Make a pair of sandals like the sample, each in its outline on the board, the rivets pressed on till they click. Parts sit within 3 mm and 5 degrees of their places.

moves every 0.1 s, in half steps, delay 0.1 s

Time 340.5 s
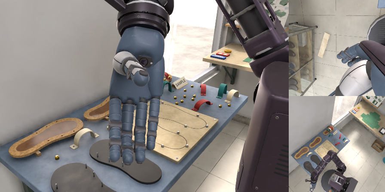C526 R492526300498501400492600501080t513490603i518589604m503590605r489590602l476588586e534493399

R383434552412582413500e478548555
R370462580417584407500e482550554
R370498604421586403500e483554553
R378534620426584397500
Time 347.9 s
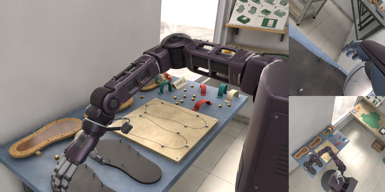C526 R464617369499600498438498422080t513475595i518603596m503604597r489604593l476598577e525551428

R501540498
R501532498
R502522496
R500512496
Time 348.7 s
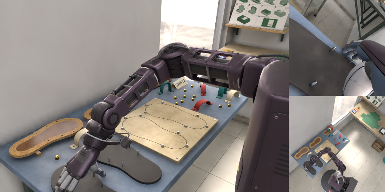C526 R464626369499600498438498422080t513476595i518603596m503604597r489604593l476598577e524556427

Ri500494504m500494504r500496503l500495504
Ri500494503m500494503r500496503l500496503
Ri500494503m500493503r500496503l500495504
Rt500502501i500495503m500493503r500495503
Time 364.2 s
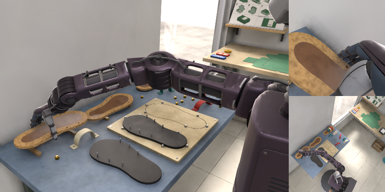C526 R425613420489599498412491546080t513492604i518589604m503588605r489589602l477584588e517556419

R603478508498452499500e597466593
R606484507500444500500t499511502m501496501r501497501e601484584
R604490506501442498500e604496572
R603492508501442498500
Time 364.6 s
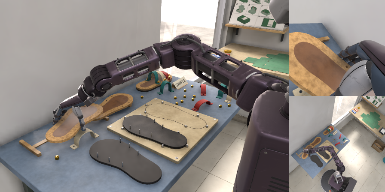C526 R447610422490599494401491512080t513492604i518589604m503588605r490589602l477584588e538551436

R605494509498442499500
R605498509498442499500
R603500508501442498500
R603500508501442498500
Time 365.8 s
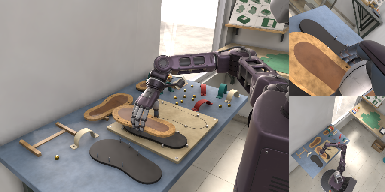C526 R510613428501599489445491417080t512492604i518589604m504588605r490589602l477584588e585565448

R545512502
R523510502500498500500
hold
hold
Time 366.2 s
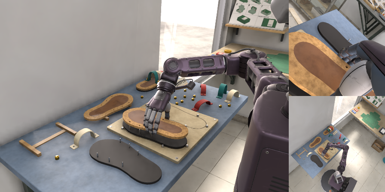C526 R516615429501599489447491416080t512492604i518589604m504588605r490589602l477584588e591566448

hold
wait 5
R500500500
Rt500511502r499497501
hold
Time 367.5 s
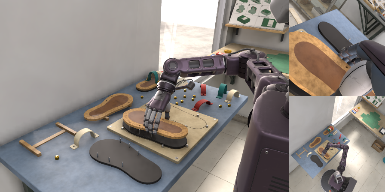C526 R516615429500599489447491416080t513492604i518589604m504588605r489589603l477584588e591566448

R500506496
R499510497
R501512498
R501512498
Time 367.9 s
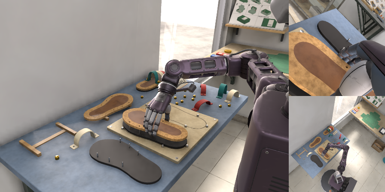C526 R516616428497599490446490416080t513492604i518589604m503588605r490589602l477584588e592566448

R501510498
R499510497
R499510497
R499510497
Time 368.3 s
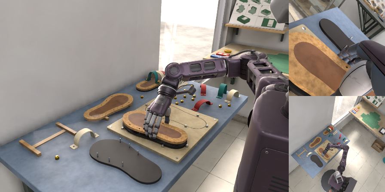C526 R516619428497599489446490416080t513492604i518589604m503588605r490589602l477584588e592567448

R499510497
R499508497
hold
hold
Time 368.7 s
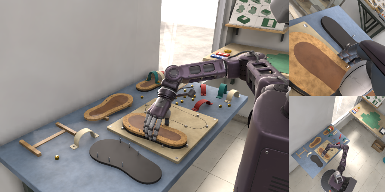C526 R516621428498599490446490416080t513492604i518589604m503588605r490589602l477584588e591567448

R499500497t500509502i500496501m500497500r500498501
Rt500503501i500499501m500499500r500499500
Rt500499500i500501499m500501500r500501500l500501500
Rt500497499i500503498m500503499r500503499l500503499
Rt500496499i500505497m500505498r500506498l500504498
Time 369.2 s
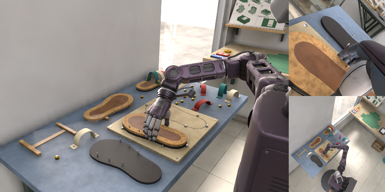C526 R516621428498599490446490416080t513490603i518590604m503589605r490589602l477584588e591567448

Rt500489495i500510494m500508496r500508496l500509494
Rt500490494i500505497m500506497r500505497
Rt500495496i500501500m500503499l500505496
Rt500501500i500498502l500502498
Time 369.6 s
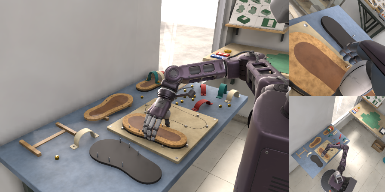C526 R516621428497599490446490416080t513479598i518598599m503596601r490597599l477591584e591567448

Rt500503501
Rt500502501
Rl499504497
R499498497
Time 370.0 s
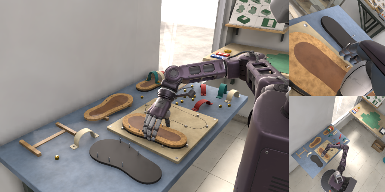C526 R516621428497599490446490416080t513482600i518596601m503596602r490597598l477591584e591567448

R499486497
R499472497t500498498i500505496m500505496r500505497l499507494
R501452498t499493496i500507495m500507495r500507495
R501438498
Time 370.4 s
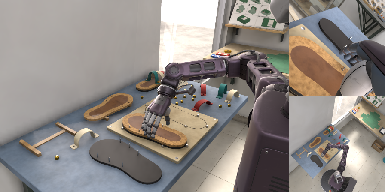C526 R516617428497599490446490416080t513481599i518598599m503599600r490599597l477595581e591567448

R501432498t498495497
R499438497t500498498m500501499l499503497
R499452497
R498466499l499503497
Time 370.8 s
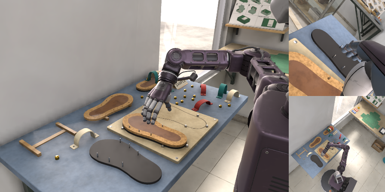C526 R516603428497599490446490416080t512475595i518603596m503603597r490604593l476597578e592564447

R500484500
R501494498
Rl500502498
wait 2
R499496497e499488497
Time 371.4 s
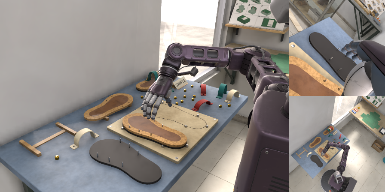C526 R516601428497599490446490416080t512475595i518603596m503603597r490604593l476600576e592564447

R499486497e500480500
R499470497e500470500
R501458498e500462500
R501446498e500454500
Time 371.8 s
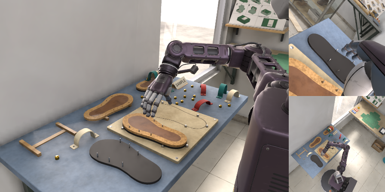C526 R516597428497599490446490416080t512475595i518603596m503603597r490604593l476600576e592558447

R499444497e500452500
R499450497e500454500
R499454497e500456500
R501456498e500456500
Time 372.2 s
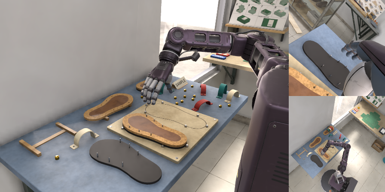C526 R516587428497599490446490416080t512475595i518603596m503603597r490604593l476600576e592550447

R501454498e500454500
R499454497e500454500
R499454497e500454500
R499460497e500454500
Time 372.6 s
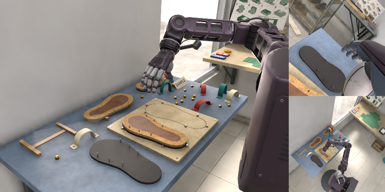C526 R516576428497599490446490416080t512475595i518603596m503603597r490604593l476600576e592538447

R501468498e502458501
R501482498e503476499
hold
hold
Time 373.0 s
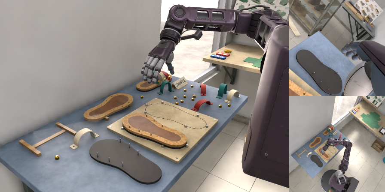C526 R516571428497599490446490416080t512475595i518603596m503603597r490604593l476600576e592533447

hold
R499498497
hold
R496502494
R490510489
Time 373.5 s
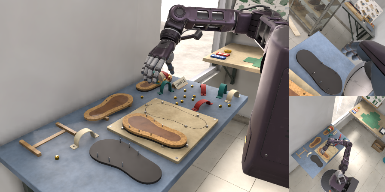C526 R516571428497599490446490416080t512475595i518603596m503603597r490604593l476600576e592533447

R478520480
R462536466502502501500
R449552452504504500500
R442568444505508498500
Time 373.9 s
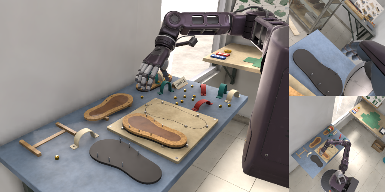C526 R509579422498600491445491417080t512475595i518603596m503603597r490604593l476600576e586534448

R437576440504510500500
R435580439506510501500e428514501
R437582440506510501500e421514496
R442580444506508501500e421516491
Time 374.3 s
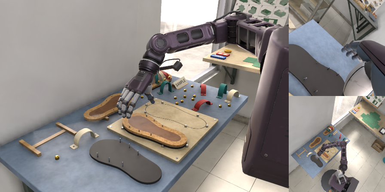C526 R496595410498600495439495421080t512475595i518603596m503603597r490604593l476600576e570537448

R447578451504508500500
R460568463504506500500
R471558472
R484542482502502501500
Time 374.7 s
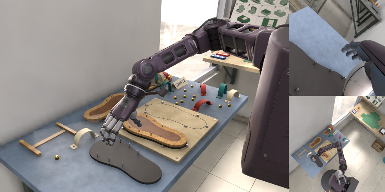C526 R487608403499600498437497423080t512475595i518603596m503603597r490604593l476600576e559541446

R493528490
R498512495
hold
hold
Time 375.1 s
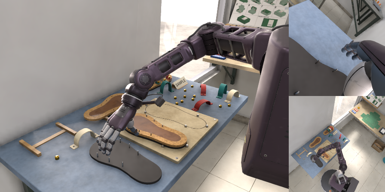C526 R486613401499600498436497423080t512475595i518603596m503603597r490604593l476600576e555544445

R503510499
R502522501
R504536502
R504542502502502501500
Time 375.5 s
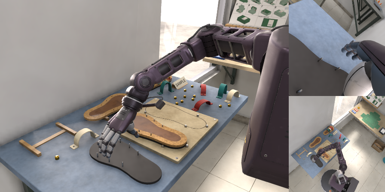C526 R486618401499600498436497423080t512475595i518603596m503603597r490604593l476600576e555547445

R503538499
R501532498e497514497
R502524496e493508497
R501516498
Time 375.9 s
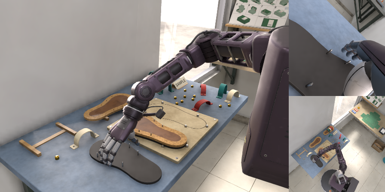C526 R486624402498600498435498424080t512475595i518603596m503603597r490604593l476600576e554549444

R499506497
R501502498
hold
Rt500503502i500495503m500495503r500496503l500495505
Rt500505503
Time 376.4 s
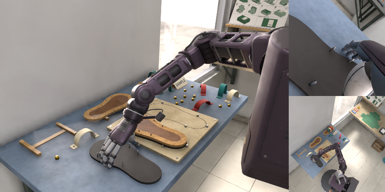C526 R486626402498600498435498424080t512475595i518603596m503603597r490604593l476600576e553550444

Ri500495503m500495503r500495503
Rt500503502i500496503m500496503r500495503l500496503
Rm500496503r500495503l501493505
Rt500502501i500496503m500496503r500501499l501492505
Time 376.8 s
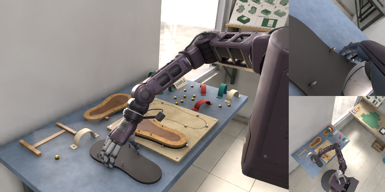C526 R486626402498600498435498424080t512480598i518597600m503598600r490599597l476594581e553550444

Rt500503502i500494504m500501500
R501500498500500500500t500504502i500493503m500501499l500497502
Rt500504502i500492503
Rt500503501i500496502m500498501r500501500
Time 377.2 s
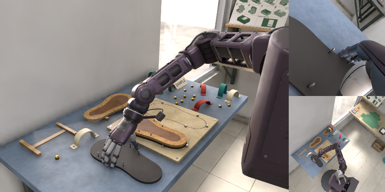C526 R486626402498600498435497424080t512482599i518591603m503597601r490600596l477586587e554550444

R501502498t500511504i500494502m500495502
Rt501519505i500490503m500493502r500499501
Rt501521505i500488504m500494501r500497501
Rt501521505i499486504m500494502r500497501l500499500
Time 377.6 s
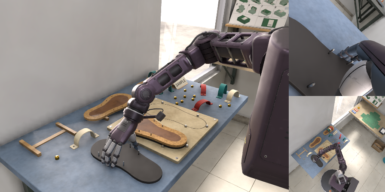C526 R486625402498600498435497424080t512485601i518590604m503594603r490600596l477586587e554550444

hold
Rt501520504m500495501
Rt501520504i499488503m500494501l500500501
hold
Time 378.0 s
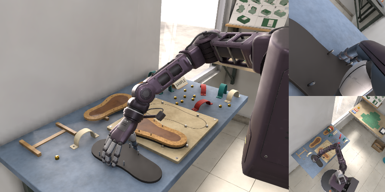C526 R486625402498600498435497424080t512488602i518587605m503591603r490597597l477585587e554550444

R499500497
R499488497
R504472502t501519503i500488502m500495501
R510456511
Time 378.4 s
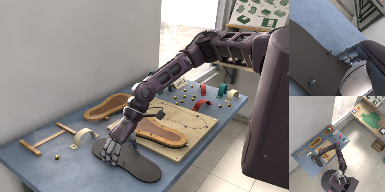C526 R487623402498600498435498424080t513491603i517586605m503590604r490597597l477584588e554549444

R524448530
R539452554500498500500t500516502i500488502
R555464574t499521504i500481501m500489502l500494503
R565474590500498500500e588486513
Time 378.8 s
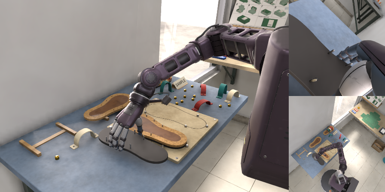C526 R494614413498600498436497423080t512492603i518584605m503588604r490597597l477583588e567545448

R570482599500498500500e586484507
R575486603500498500500t501524504i499487501m500493501
R575492603500496500500
R576498605
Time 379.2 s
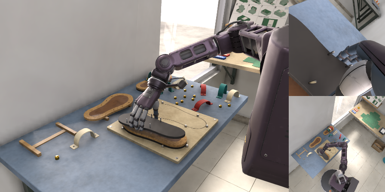C526 R507611431498600498437497422078t512492604i518581605m504586605r490597597l477578591e580543448

R572500604
R571502601503498499500t500520503i500486501
R565504592
R555504574501498498500
